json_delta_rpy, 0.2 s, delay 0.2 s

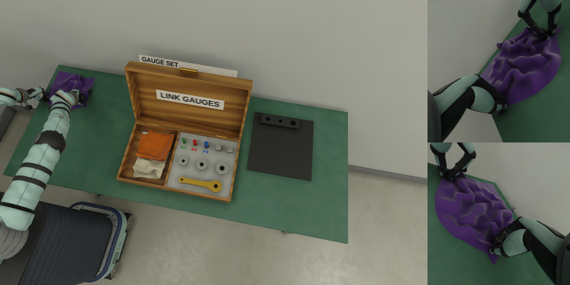R 665 -38 14, 1 0 -100, 94 34 1, 0, tips 13 31 106, 18 43 106, 4 43 106. L 643 140 13, 1 0 -100, -99 14 -1, 0, tips 12 -35 105, 17 -43 106, 4 -42 105. Base. Camera 168 -817 1107, 35 7 -93, 20 -98 0

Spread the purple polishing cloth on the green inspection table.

{"right": {"thumb": {"thumb_x": 2.0, "thumb_y": 17.3, "thumb_z": -9.1}, "index": {"index_x": -1.5, "index_y": -12.9, "index_z": -5.5}, "middle": {"middle_x": 0.8, "middle_y": -5.8, "middle_z": -3.1}}}
